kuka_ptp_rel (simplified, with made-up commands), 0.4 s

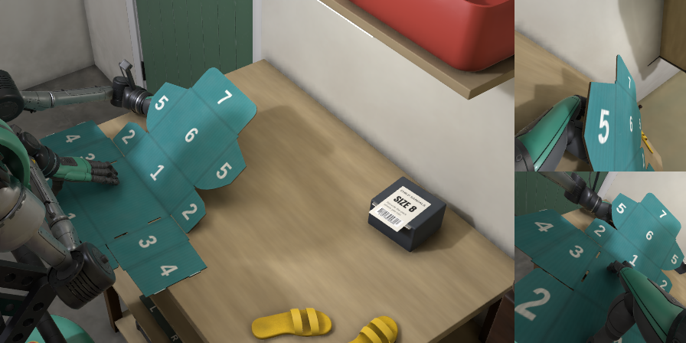R joints 28 16 -81 118 -11 -100 80, 281 66 799, -2 1 -100, 100 -1 -2, 96, tips 15 -36 106, 21 130 107, 4 133 106, -13 131 105, -30 124 84. L joints 38 11 -11 40 110 -71 -21, 564 73 855, -27 -96 -7, -96 28 -1, 83, tips 16 2 125, 21 -96 126, 4 -96 125, -12 -97 121, -28 -97 106. Torso joints 284. Base. Camera -81 -1133 1978, 43 59 -68, 81 -58 0

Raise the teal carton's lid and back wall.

R: PTP_REL {A1 -0.10, A2 -0.03, A3 -0.14, A4 -0.35, A5 -0.15, A6 0.30, A7 0.14}
R: SET_middle({middle_x 0.0, middle_y -2.9, middle_z 1.6})
L: PTP_REL {A1 -1.32, A2 1.30, A3 -2.21, A4 3.14, A5 1.64, A6 1.49, A7 1.01}
L: GRIP(84.2)
L: SET_thumb({thumb_x -0.3, thumb_y -0.8, thumb_z -1.2})
